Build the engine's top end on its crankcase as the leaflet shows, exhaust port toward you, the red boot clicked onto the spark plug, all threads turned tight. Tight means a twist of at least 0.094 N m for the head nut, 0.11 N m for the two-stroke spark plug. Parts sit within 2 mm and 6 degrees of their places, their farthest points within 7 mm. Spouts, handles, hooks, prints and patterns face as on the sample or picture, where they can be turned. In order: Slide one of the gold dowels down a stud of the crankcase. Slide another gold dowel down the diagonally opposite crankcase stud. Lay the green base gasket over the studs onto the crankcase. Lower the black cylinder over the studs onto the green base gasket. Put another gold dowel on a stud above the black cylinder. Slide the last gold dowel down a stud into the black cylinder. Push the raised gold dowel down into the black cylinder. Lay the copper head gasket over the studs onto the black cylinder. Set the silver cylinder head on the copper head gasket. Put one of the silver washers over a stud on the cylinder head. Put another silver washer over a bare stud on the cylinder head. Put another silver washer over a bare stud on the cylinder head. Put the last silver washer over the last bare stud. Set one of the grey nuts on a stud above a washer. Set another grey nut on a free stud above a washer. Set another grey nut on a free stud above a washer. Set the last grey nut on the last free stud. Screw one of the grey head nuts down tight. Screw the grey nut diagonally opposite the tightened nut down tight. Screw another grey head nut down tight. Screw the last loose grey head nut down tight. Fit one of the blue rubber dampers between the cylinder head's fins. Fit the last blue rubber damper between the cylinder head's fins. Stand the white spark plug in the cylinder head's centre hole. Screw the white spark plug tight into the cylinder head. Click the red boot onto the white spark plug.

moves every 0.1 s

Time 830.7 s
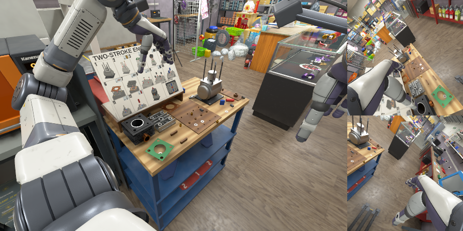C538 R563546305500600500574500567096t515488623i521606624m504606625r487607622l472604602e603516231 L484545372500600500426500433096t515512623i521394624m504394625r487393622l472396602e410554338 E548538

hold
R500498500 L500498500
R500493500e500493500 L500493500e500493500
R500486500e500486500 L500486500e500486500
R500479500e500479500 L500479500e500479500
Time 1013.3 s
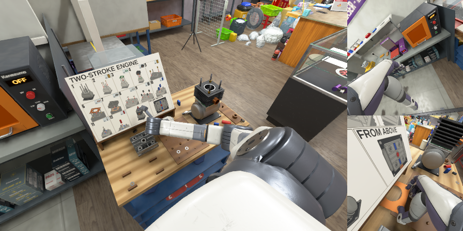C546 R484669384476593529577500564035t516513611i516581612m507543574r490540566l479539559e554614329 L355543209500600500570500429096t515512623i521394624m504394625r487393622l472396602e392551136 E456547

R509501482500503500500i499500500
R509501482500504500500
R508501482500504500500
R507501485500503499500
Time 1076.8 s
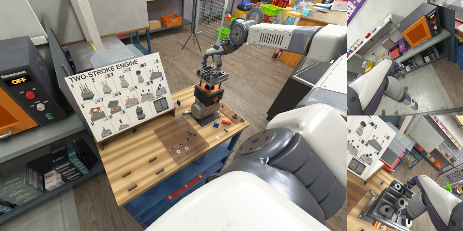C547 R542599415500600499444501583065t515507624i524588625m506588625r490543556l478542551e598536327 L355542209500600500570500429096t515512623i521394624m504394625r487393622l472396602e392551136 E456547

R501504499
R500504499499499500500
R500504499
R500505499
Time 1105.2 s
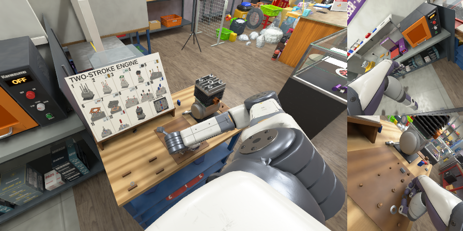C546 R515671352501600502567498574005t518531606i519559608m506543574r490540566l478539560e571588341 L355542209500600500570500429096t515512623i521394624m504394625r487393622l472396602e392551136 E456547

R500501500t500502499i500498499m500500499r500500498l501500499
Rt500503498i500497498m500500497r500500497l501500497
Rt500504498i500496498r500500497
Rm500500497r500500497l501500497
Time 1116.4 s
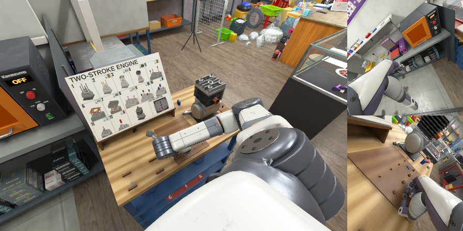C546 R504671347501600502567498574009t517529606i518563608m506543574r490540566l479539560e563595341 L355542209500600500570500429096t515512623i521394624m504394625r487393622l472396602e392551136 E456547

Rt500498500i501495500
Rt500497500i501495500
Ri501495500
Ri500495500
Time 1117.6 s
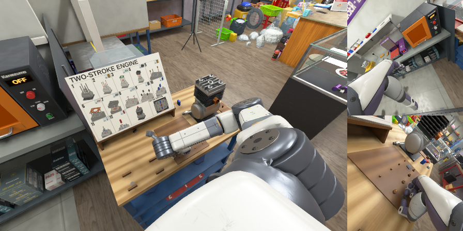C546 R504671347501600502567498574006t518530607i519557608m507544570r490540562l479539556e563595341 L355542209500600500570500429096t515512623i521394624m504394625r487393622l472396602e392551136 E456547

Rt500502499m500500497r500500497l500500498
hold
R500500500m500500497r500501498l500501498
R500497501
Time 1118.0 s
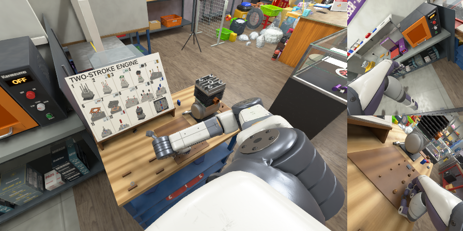C546 R504671347501600502567498574005t518530607i519557608m507544566r490540559l479540553e563595341 L355542209500600500570500429096t515512623i521394624m504394625r487393622l472396602e392551136 E456547

R501493502
R505486505t499502498m500501499r499501499l500501499
R510480508
R518473515
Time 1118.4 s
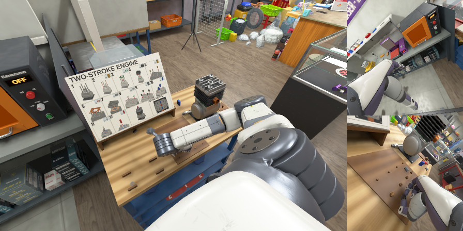C547 R506666348502600502567498574006t518530607i519557608m507544564r490541558l479541552e565593341 L355542209500600500570500429096t515512623i521394624m504394625r487393622l472396602e392551136 E456547

R524468521
R530463527
R532459529
R533457529
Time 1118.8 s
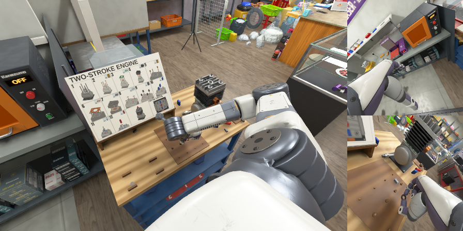C547 R516653357501600501567498574006t518530607i519557608m507544564r490541558l478541552e577579342 L355542209500600500570500429096t515512623i521394624m504394625r487393622l472396602e392551136 E456547

R533457529501501500500
R533458529
R533457530
R534457531
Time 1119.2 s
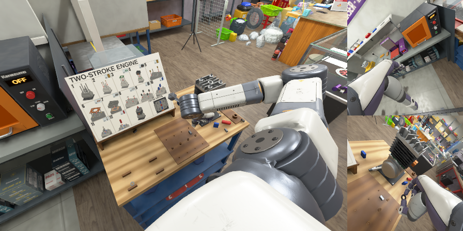C546 R529636369501600502568497574006t518530607i519557608m507544564r490541558l478541552e589561338 L355542209500600500570500429096t515512623i521394624m504394625r487393622l472396602e392551136 E456547

R534458530
R533458531
R531458533
R529460536
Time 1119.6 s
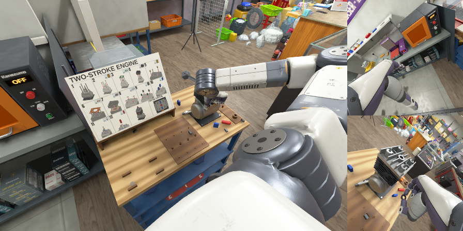C546 R542620381501600502568498574006t518530607i519557608m507544564r490541558l478541552e597547331 L355542209500600500570500429096t515512623i521394624m504394625r487393622l472396602e392551136 E456547

R528463539
R525467543e506496493
R522473546
R518481544
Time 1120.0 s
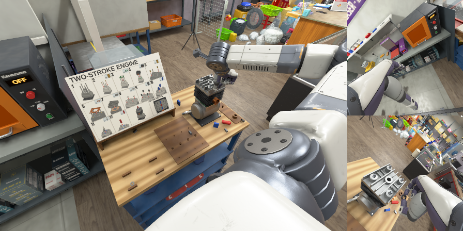C546 R551607397501600502568498574006t518530607i519557608m507544564r490541558l478541552e599544328 L355542209500600500570500429096t515512623i521394624m504394625r487393622l472396602e392551136 E456547

R515489539500499499500
R510498529
R506506520
R503510510500500500500
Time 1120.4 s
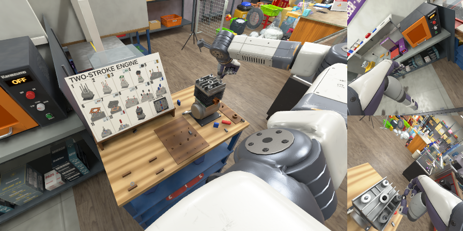C547 R556605409502600501567498574006t518530607i519557608m507544564r490541558l478541552e597547331 L355542209500600500570500429096t515512623i521394624m504394625r487393622l472396602e392551136 E456547

R501510504
R500507501
hold
hold
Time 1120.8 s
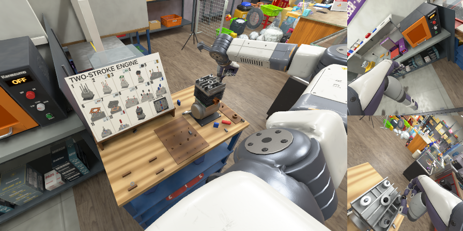C547 R556608410502600501567498574006t518530607i519557608m507544564r490541558l478541552e597548331 L355542209500600500570500429096t515512623i521394624m504394625r487393622l472396602e392551136 E456547

hold
hold
R501501499
R502503499
R503505499
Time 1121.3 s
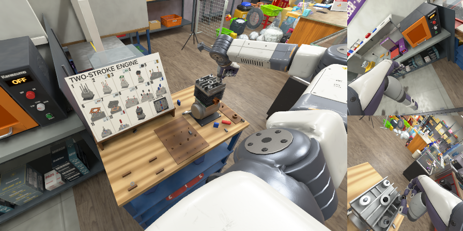C546 R557609410502600501567498574006t518530607i519557608m507544564r490541558l478541552e597548331 L355542209500600500570500429096t515512623i521394624m504394625r487393622l472396602e392551136 E456547

R502506500
R501506500
R500506500
R500506500
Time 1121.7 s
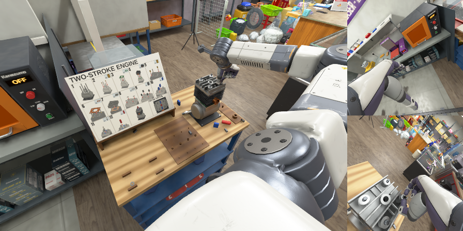C547 R557611410502600501567498574006t518530607i519557608m507544564r490541558l478541552e597548331 L355542209500600500570500429096t515512623i521394624m504394625r487393622l472396602e392551136 E456547

R500506500
R500504500
hold
hold
Rt498502498r500501500
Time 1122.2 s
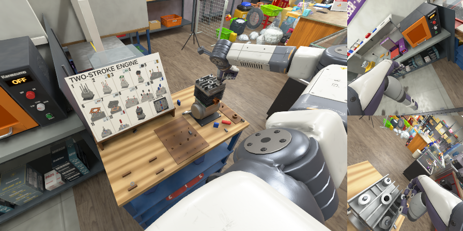C546 R557612410502600501567498574006t518530607i519557608m507544564r490541558l478541552e597548331 L355542209500600500570500429096t515512623i521394624m504394625r487393622l472396602e392551136 E456547

Rt499501499i500497499
Rt501500500i500501500r500499500
Rt501497500i500502500r500499500
Rt500495501i500505500
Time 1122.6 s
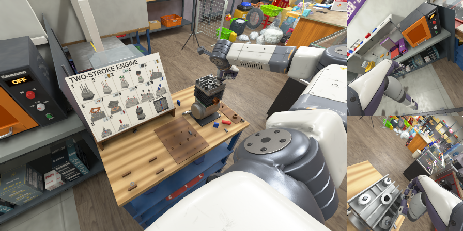C546 R557612410502600501567498574007t518529607i519558608m507544564r490541558l478541552e597548331 L355542209500600500570500429096t515512623i521394624m504394625r487393622l472396602e392551136 E456547

Rt499495500i499509500m500499503r500500502l500499502
Rt500500499i499508499m500499506r500498503l500500503
Rt500502499m500499507r500499506l500499503
Rm500500506
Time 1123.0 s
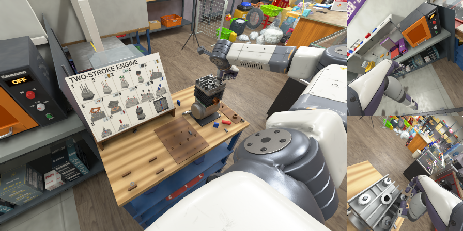C546 R557612410502600501567498574013t517526606i518567608m507543570r490539561l478541555e597548331 L355542209500600500570500429096t515512623i521394624m504394625r487393622l472396602e392551136 E456547

R500497500l501498503
R500492500m500500502r500500502l501498503
R500489500r500500502
R500488500m500500501l500500502
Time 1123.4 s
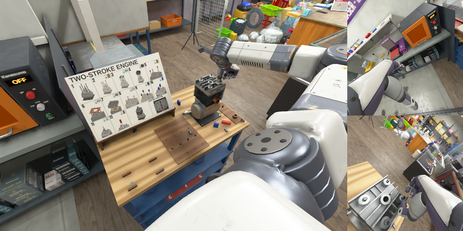C547 R557610410502600501567498574013t517527606i518567608m507543573r490540565l479538558e597548331 L355542209500600500570500429096t515512623i521394624m504394625r487393622l472396602e392551136 E456547

R500492500r500501501
R500496500
hold
hold
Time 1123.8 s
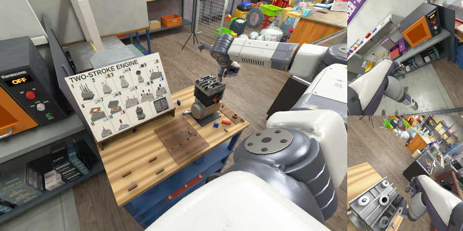C546 R557608410502600501567498574013t517527606i518567608m507543574r490540566l479539559e597547331 L355542209500600500570500429096t515512623i521394624m504394625r487393622l472396602e392551136 E456547

R499495499t500498500i500501500
R497491497500498500500
R491490492500494500500
R484492485500488500500
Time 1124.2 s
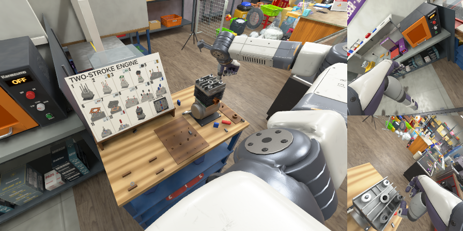C547 R556605409502600501565498576015t517525606i518568608m507543574r490540566l479539559e598547330 L355542209500600500570500429096t515512623i521394624m504394625r487393622l472396602e392551136 E456547

R474495475501480500500
R466498467501474500500
R460502462501470500500
R458507460500468499500
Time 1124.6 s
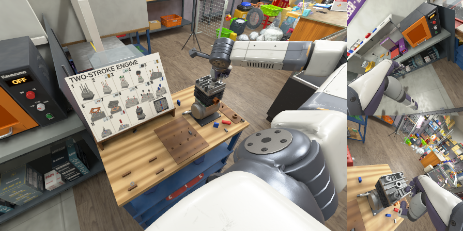C546 R542604396501600503534496594015t517525606i518568608m507543574r490540566l479539559e601541325 L355542209500600500570500429096t515512623i521394624m504394625r487393622l472396602e392551136 E456547

R458513460500467499500
R458518460500467500500
R460522461499467501500
R460525461499467500500
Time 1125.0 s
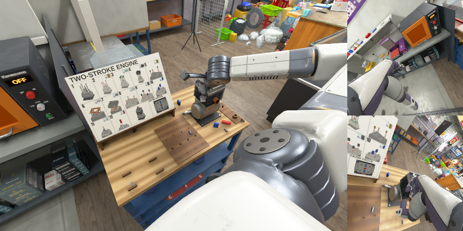C546 R526611380501600504490497599015t517525606i518568608m507543574r490540566l479539559e602538323 L355542209500600500570500429096t515512623i521394624m504394625r487393622l472396602e392551136 E456547

R460527461499467500500
R460527462500467500500
R461528462499467500500
R460528461499467500500
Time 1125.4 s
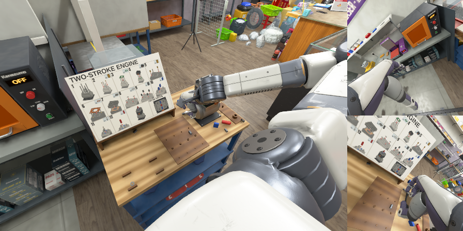C546 R511622365500600503449497586015t517525606i518568608m507543574r490540566l479539559e600542327 L355542209500600500570500429096t515512623i521394624m504394625r487393622l472396602e392551136 E456547

R460528461499467500500
R460527462500467501500
R461527463500467501500
R461528462499467500500
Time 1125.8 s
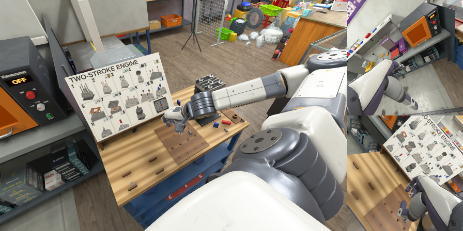C546 R498631352499600503420497560015t517525606i518568608m507543574r490540566l479539559e595552333 L355542209500600500570500429096t515512623i521394624m504394625r487393622l472396602e392551136 E456547

R460528461499468500500
R460528462499468500500
R461528462500467500500e469539517
R461527462500467500500
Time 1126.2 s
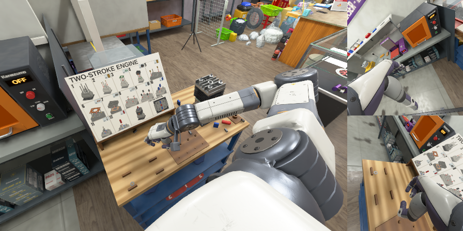C547 R481643335498600501401498516015t517525606i518568608m507543574r490540566l479539559e585568340 L355542209500600500570500429096t515512623i521394624m504394625r487393622l472396602e392551136 E456547

R460526462500467501500
R460528461499467500500
R461527463500468500500
R463526464500469500500
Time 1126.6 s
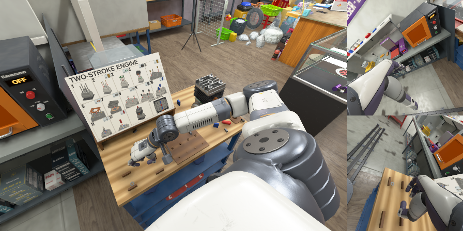C547 R467653322498600500402498478015t517525606i518568608m507543574r490540566l479539559e568581345 L355542209500600500570500429096t515512623i521394624m504394625r487393622l472396602e392551136 E456547

R468522469500473501500
R473520474500477501500
R480521482500484500500
R487523488500490500500
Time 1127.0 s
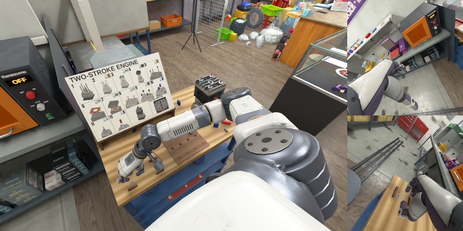C546 R456662312499600499415498448015t517525606i518568608m507543574r490540566l479539559e553590347 L355542209500600500570500429096t515512623i521394624m504394625r487393622l472396602e392551136 E456547

R494520494e487508499
R498515497
R499507500
hold
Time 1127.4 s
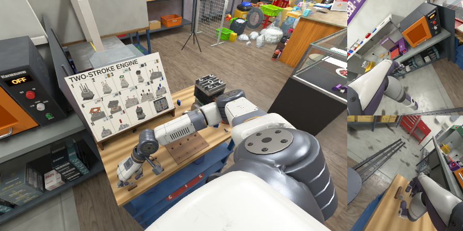C547 R455667310498600499416498446015t517525606i518568608m507543574r490540566l479539559e549592347 L355542209500600500570500429096t515512623i521394624m504394625r487393622l472396602e392551136 E456547

R500500500500500500500
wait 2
R499503499
R498507499
R498510498
R498511499
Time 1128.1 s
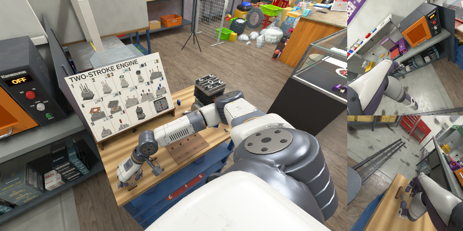C546 R454669310498600499416498446015t517525606i518568608m507543574r490540566l479539559e548593346 L355542209500600500570500429096t515512623i521394624m504394625r487393622l472396602e392551136 E456547

R499510499
R500508500
R500505500
hold
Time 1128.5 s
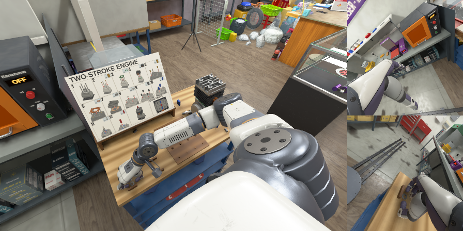C546 R454672310498600499416498446015t517525606i518568608m507543574r490540566l479539559e547595345 L355542209500600500570500429096t515512623i521394624m504394625r487393622l472396602e392551136 E456547

Ri499501500
hold
hold
Rt500505500i500495500
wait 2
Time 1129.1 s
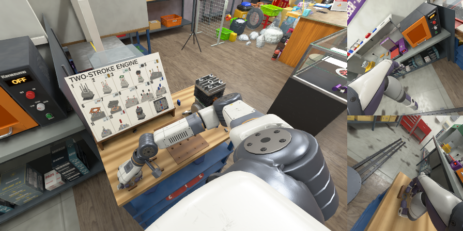C546 R454672310498600499416498446011t517528606i518565607m507543574r490540566l479539559e547595345 L355542209500600500570500429096t515512623i521394624m504394625r487393622l472396602e392551136 E456547

Ri500495500
hold
Rt500502500i500495500
Rt500503500i500495500
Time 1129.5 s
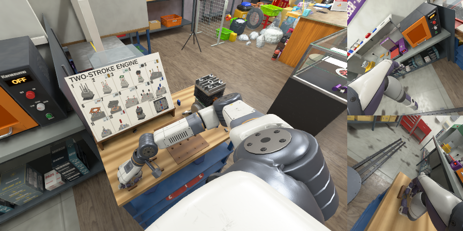C546 R454672310498600499416498446007t517530606i518561607m507543574r490540566l479539559e547595345 L355542209500600500570500429096t515512623i521394624m504394625r487393622l472396602e392551136 E456547

R500501500t500503500
Rt501500500i500499500
Rt501502498i501497498m500500498r500500498l500501499
Rt501503498m500500497r500500497l501500497
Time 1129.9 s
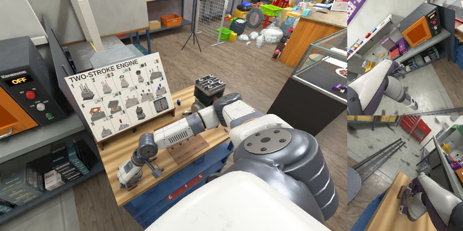C546 R454672310498600499416498446005t518531606i518559608m507543574r490540566l478539559e547595345 L355542209500600500570500429096t515512623i521394624m504394625r487393622l472396602e392551136 E456547

Rt500504498i501496498m500500497r500500497l501501497
Rm500500497r500500497
Rm500500497r500500497l500500498
hold
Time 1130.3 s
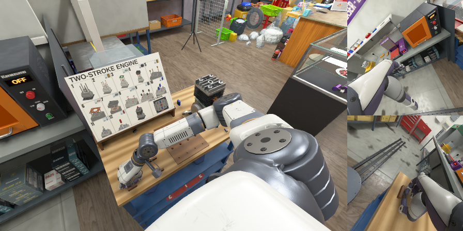C546 R454672310498600499416498446004t518532606i519560608m507543569r490540561l479540555e547595345 L355542209500600500570500429096t515512623i521394624m504394625r487393622l472396602e392551136 E456547

R500500500m500500497r500500497l500500498
R500497500
R501493501m500500497r500501498l500501498
R505488505
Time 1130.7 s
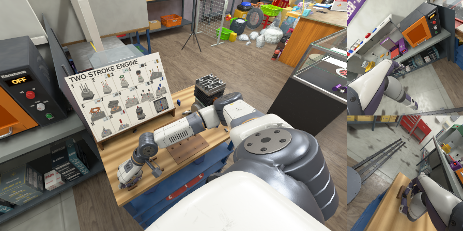C547 R454671310498600499416498446004t518533606i519560608m507544566r490541559l479540553e548594346 L355542209500600500570500429096t515512623i521394624m504394625r487393622l472396602e392551136 E456547

R510485510
R517482518500501500500m500501499r500501499l500501499
R524479525500502500500
R531475532500503500500
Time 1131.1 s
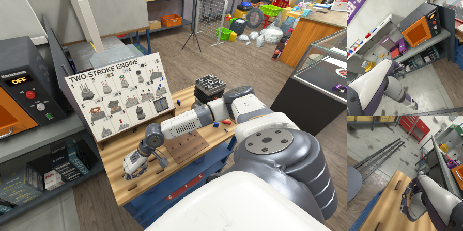C547 R461663317498600499415498447004t518533606i519560608m507544564r490542558l478541552e555588347 L355542209500600500570500429096t515512623i521394624m504394625r487393622l472396602e392551136 E456547

R535472535500503500500
R537470538500503500500
R538470538500503500500
R538469539500504500500
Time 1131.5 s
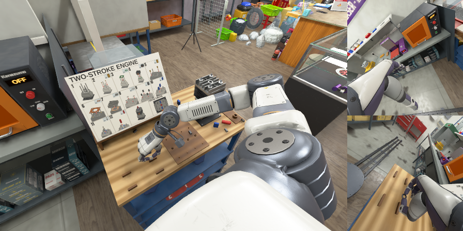C546 R475652332498600499413498451004t518533606i519560608m507544564r490542558l478541552e570576346 L355542209500600500570500429096t515512623i521394624m504394625r487393622l472396602e392551136 E456547

R538470538500504499500
R538470538500503499500
R538470538500503499500
R537470538499503500500
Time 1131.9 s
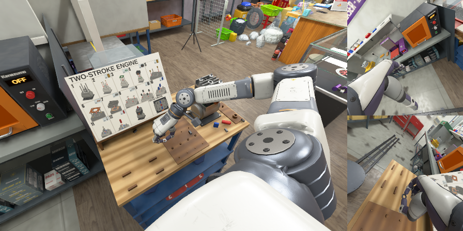C546 R490640346498600500411498455004t518533606i519560608m507544564r490542558l478541552e583565342 L355542209500600500570500429096t515512623i521394624m504394625r487393622l472396602e392551136 E456547

R538470539499503500500
R538470538500503500500
R538470539500503499500
R537470538500504499500
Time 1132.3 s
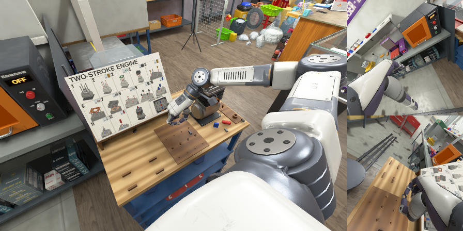C546 R504629361498600499409498459004t518533606i519560608m507544564r490542558l478541552e591556336 L355542209500600500570500429096t515512623i521394624m504394625r487393622l472396602e392551136 E456547

R537470539500504500500
R538471538500503500500
R538471539500503500500
R538471539500503499500
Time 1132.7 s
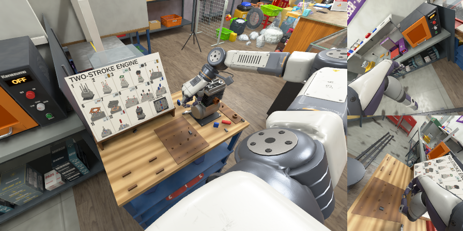C546 R519617376498600499407498463004t518533606i519560608m507544564r490542558l478541552e595551333 L355542209500600500570500429096t515512623i521394624m504394625r487393622l472396602e392551136 E456547

R537471539500503499500
R537473539500503499500t499502499i501495498
R536476539500503500500
R534481537500503500500
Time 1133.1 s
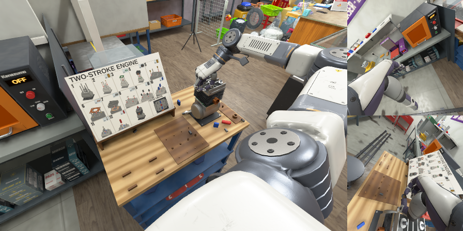C546 R533607391498600499406498467004t518532607i519559608m507544564r490542558l478541552e595551333 L355542209500600500570500429096t515512623i521394624m504394625r487393622l472396602e392551136 E456547

R529487533500502500500
R522496526500502499500
R515504519
R507509511
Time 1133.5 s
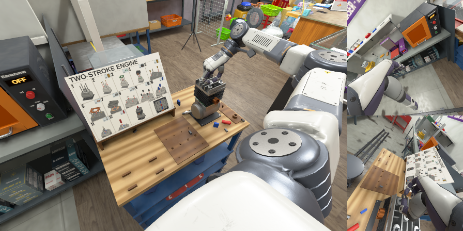C547 R540605400498600499405498469004t518532607i519559608m507544564r490542558l478541552e591554336 L355542209500600500570500429096t515512623i521394624m504394625r487393622l472396602e392551136 E456547

R503510505
R501507500500500500500
hold
R500500500
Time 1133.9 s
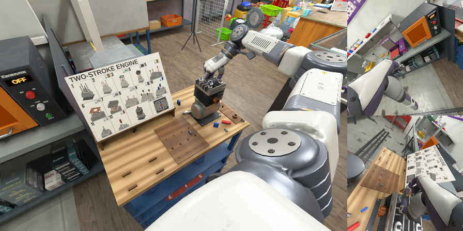C547 R541608401498600499405498469004t518532607i519559608m507544564r490542558l478541552e591555337 L355542209500600500570500429096t515512623i521394624m504394625r487393622l472396602e392551136 E456547

hold
hold
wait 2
R499502501
R499504502
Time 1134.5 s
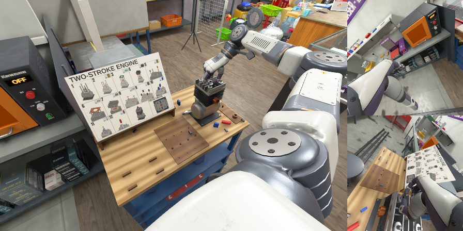C546 R541608401498600499405498469004t518532607i519559608m507544564r490542558l478541552e590555337 L355542209500600500570500429096t515512623i521394624m504394625r487393622l472396602e392551136 E456547

R499506502
R500506501
R500506500
R500507499
